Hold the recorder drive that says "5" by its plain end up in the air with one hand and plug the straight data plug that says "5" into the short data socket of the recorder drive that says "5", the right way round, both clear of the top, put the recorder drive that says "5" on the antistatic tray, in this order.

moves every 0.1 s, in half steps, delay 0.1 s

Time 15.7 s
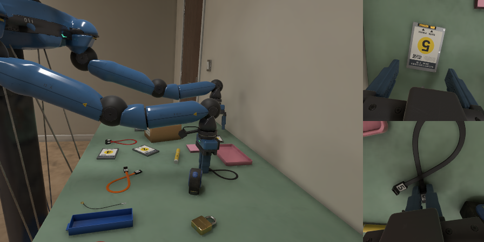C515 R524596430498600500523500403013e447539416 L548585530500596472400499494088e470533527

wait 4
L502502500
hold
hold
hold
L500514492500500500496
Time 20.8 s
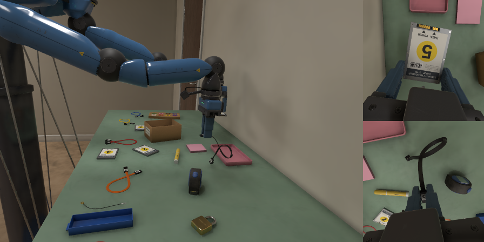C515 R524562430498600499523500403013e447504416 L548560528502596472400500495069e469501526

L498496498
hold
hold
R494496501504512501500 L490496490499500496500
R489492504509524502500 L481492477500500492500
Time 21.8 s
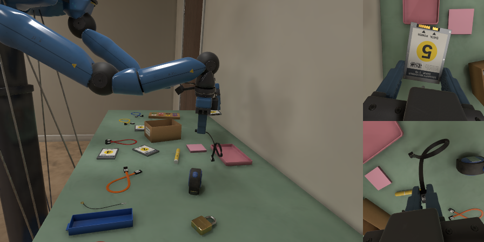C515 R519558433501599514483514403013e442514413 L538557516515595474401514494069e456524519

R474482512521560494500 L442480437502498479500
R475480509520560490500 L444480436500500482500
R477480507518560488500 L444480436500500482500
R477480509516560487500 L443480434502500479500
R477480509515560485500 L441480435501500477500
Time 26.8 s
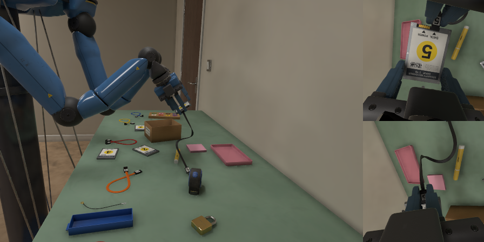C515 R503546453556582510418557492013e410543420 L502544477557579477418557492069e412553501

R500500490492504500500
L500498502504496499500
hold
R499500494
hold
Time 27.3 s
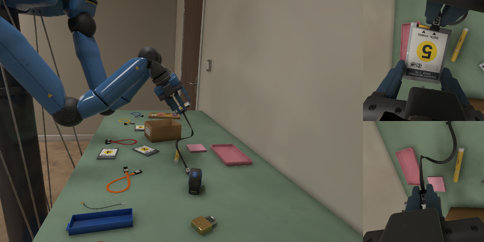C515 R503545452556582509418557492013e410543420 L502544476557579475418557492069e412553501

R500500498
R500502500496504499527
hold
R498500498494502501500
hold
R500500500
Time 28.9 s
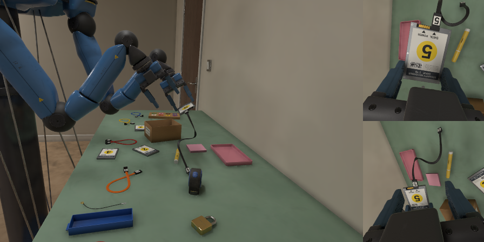C515 R487532442560579514421561493080e405546416 L506545474551583478414551491069e417551500

R453472473509498496500 L579504469498492531500
R470482484506498499500 L583504466497492533500
R484492493502498500500 L584502464495492534500
L582502464492492532500
L577502468494492528500
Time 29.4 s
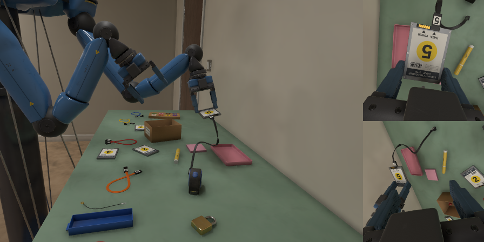C515 R477527437562576520423564496094e400549412 L527546466527594479404524484069e446535493

L568500472493494526500
L550498477494496520500
L534498487496496511500
L515498493497498505500
L504498499
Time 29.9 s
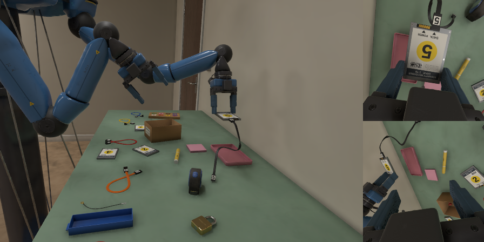C515 R477527437562576520423564495094e400549412 L544547458506597475402501478069e464512489

hold
hold
hold
L500500500
R500508500e500510500 L500508500e500510500
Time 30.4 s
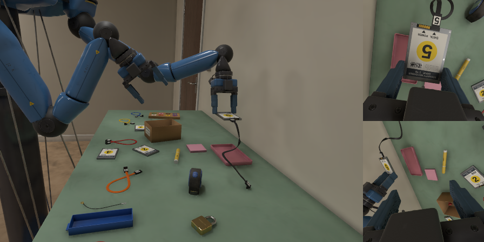C515 R477527437562576520423564495094e400549412 L544547458506597475402501478069e465511489

R498522500e500524500 L498520500e500522500
R498534500e500536500 L498534500e500536500
R500544500e496542499 L500544500e500542500
R500554500e489546496 L500552500e498544500
R500548500e493544497 L500546500e498542500
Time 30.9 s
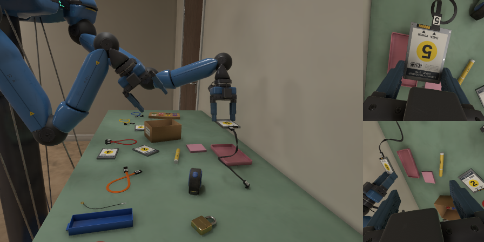C515 R477536437562576520423564495094e399556412 L544556458506597475402501478069e464518489

R500538500e500540500 L500538500e500540500
R498536500e500540500 L500536500e500540500
R498538500e500540500 L498538500e500540500
R500538500e500540500 L498538500e500540500
R500536500e500538500 L500536500e500538500
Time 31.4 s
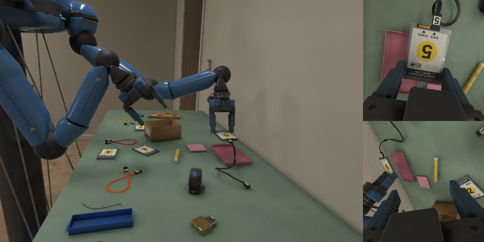C515 R477547437562576520423564495094e398568411 L544567458506597475402501478069e464530489

R500536500e500538500 L500534500e500536500
R498536500e500538500 L500534500e500538500
R498536500e502540500 L498534500e500538500
R500536500e502540500 L498536500e500540500
R500530500e507536503 L500530500e502538500
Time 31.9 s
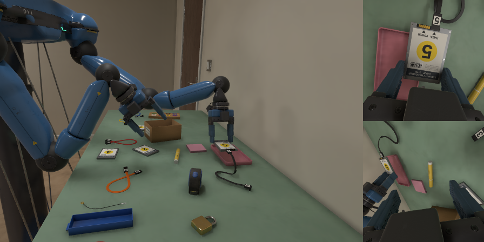C515 R477557437562576520423564495094e398579411 L544577458506597475402501478069e464540490

R500518500e511528502 L500518500e502526500
Re506512501
R498500500
hold
hold
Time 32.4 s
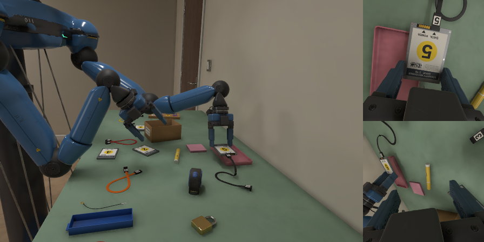C515 R477562437562576520423564495094e400584412 L544582458507597475402501478069e465546489

hold
L508504519
L519506541
R500500500 L528506566498500500500
L533510579
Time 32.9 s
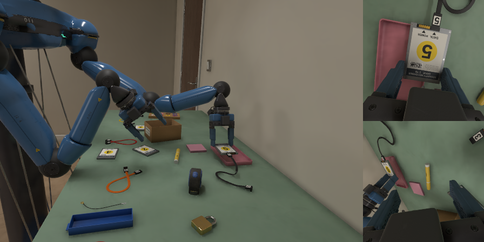C515 R477562437562576520423564495094e400584412 L547583464506597475402501479069e466545492

L532520575498500498500
L527528562498500498500
L516532536
L504532511
L500530500
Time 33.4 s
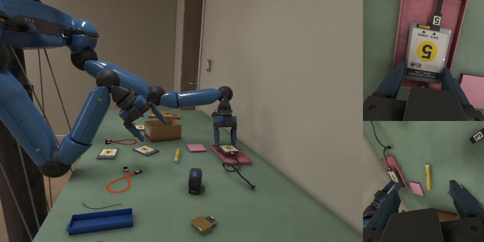C515 R477562437562576520423564495094e400584412 L553590480506596473402500479069e470539501

L500524498500500500511
hold
L498502500
hold
hold
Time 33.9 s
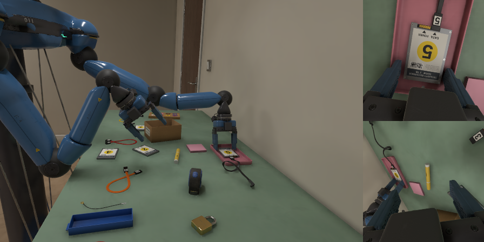C515 R477562437562576520423564495094e400584412 L553594480506596473402500479080e470539501

hold
L500484500
L500466500500500500514
L500448502
L497436507
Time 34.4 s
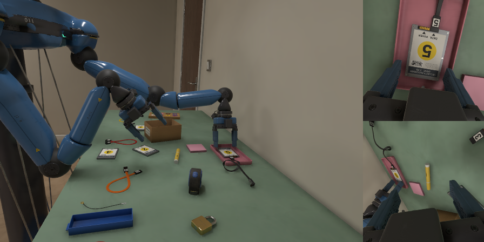C515 R477562437562576520423564495094e400584412 L553589480506596473402500479080e470539501

L495422517
L493418526
L494420530
L496428527
L494448520
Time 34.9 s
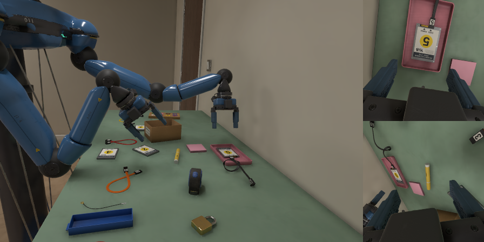C515 R477562437562576520423564495094e400584412 L552570485507596473402501479094e472536504

L497466513
L499484506
hold
hold
hold
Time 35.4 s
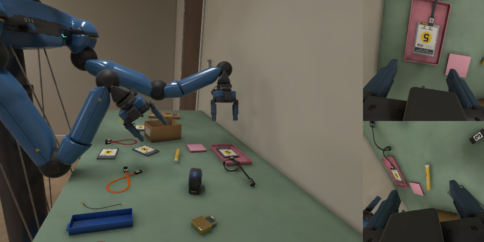C515 R477562437562576520423564495094e400584412 L552562489506596473402500479094e473533505

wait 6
L498498500
hold
hold
hold
hold
hold
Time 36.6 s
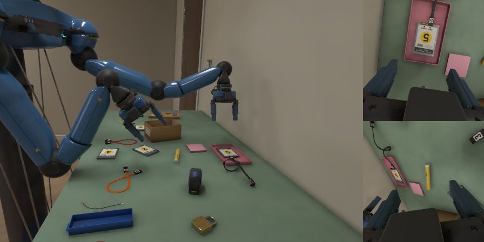C515 R477562437562576520423564495094e400584412 L552562489506596473402500479094e473533505

hold
hold
hold
hold
hold
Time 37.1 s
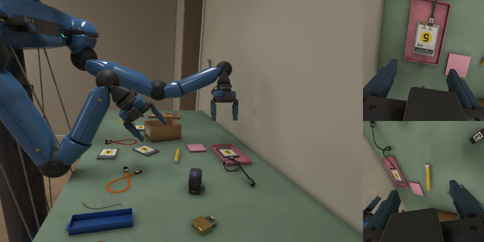C515 R477562437562576520423564495094e400584412 L552562489506596473402500479094e473533505

done
